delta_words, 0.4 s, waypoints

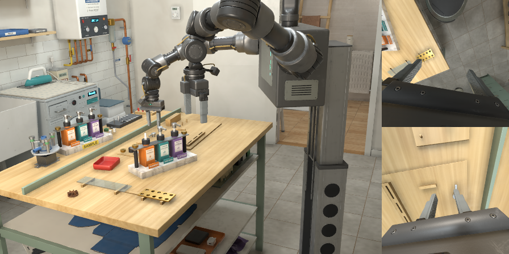R -205 614 2009, 1 100 0, -94 1 34, 41. L 3 373 1307, 0 100 0, 41 0 -91, 110. Base. Camera 709, -1 30 95, 100 3 0

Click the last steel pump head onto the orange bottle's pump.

R left 9 down 32 away 50 cw 13 tipleft 1 L right 0 B500500500
